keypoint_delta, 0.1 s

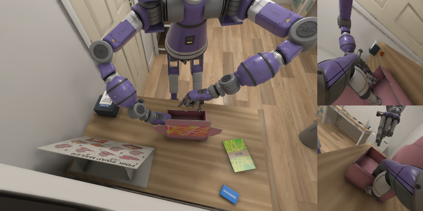R -34 794 369, 14 99 -1, 99 -14 -4, 3, tips 15 37 122, 18 55 124, 6 55 122, -12 56 121. L 89 698 415, -34 90 -27, 93 29 -21, 59, tips 15 4 124, 15 -98 126, 6 -43 75, -10 -40 66. Base. Camera 828, -8 84 53, 100 10 0

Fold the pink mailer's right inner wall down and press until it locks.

R499503500504499500496501501t502521492i502485493m499489493r500499500 L477504505479493496508498491t500488493i500508500m500500500r500500500 B500500500
